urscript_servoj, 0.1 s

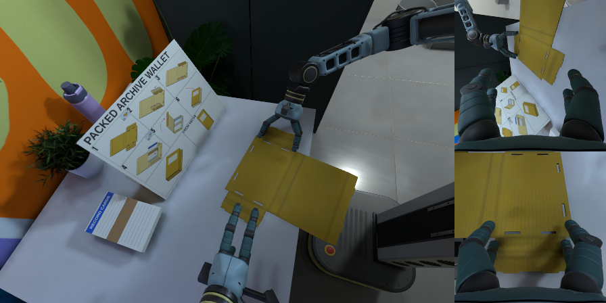R joints 31 48 -51 100 83 -54 43, 469 -103 25, 16 66 -74, 97 -23 0, 107, tips 19 -62 131, 19 61 131, -19 62 132, -19 -63 131. L joints 40 56 -35 82 117 -84 -79, 496 237 158, 0 -82 -58, 1 57 -82, 112, tips 19 66 131, 19 -66 131, -19 -66 131, -19 66 131. Torso joints 645. Base. Camera 451 286 644, 25 -43 -87, -95 -29 -13
servoj([0.5467, 0.8405, -0.8860, 1.7516, 1.4567, -0.9469, 0.7418]) # right
rq_move(10) # right
set_thumb([0.019, -0.062, 0.131]) # right
set_index([0.019, 0.061, 0.131]) # right
set_middle([-0.019, 0.062, 0.132]) # right
set_ring([-0.019, -0.063, 0.131]) # right
servoj([0.6910, 0.9741, -0.6094, 1.4296, 2.0382, -1.4630, -1.3799]) # left
rq_move(0) # left
set_thumb([0.019, 0.066, 0.131]) # left
set_index([0.019, -0.066, 0.131]) # left
set_middle([-0.019, -0.066, 0.131]) # left
set_ring([-0.019, 0.066, 0.131]) # left
set_torso([0.645])
set_base([0.000, 0.000, 0.0000])

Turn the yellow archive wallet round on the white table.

servoj([0.6630, 0.6955, -0.9142, 1.5273, 1.5489, -1.1011, 0.4925]) # right
rq_move(9) # right
set_index([0.019, 0.062, 0.131]) # right
set_middle([-0.019, 0.066, 0.130]) # right
set_ring([-0.019, -0.057, 0.133]) # right
servoj([0.6624, 0.9598, -0.6136, 1.3993, 2.0381, -1.4542, -1.4203]) # left
rq_move(32) # left
set_thumb([0.019, 0.054, 0.131]) # left
set_index([0.019, -0.054, 0.131]) # left
set_middle([-0.019, -0.054, 0.131]) # left
set_ring([-0.019, 0.054, 0.131]) # left
set_base([0.000, 0.000, 0.0001])
